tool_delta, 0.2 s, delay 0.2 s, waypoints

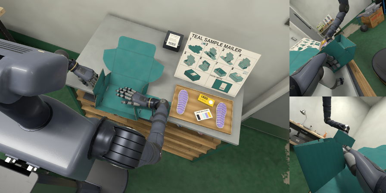R -9 1030 480, -63 77 9, -71 -62 34, 30, tips 56 104 75, 27 144 97, 4 154 102, -17 145 98, -40 123 85. L -224 957 554, 16 99 -5, -93 17 31, 34, tips 15 -22 124, 21 -71 126, 4 -72 125, -12 -72 122, -28 -74 109. Base. Camera 1856, 8 88 46, 100 -10 0

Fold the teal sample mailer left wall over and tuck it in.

R501500500499500500499t502500500m500500500r500500500l500499500 L500504526487500500499t500500500i500500500m500501500l500500500 B500500500
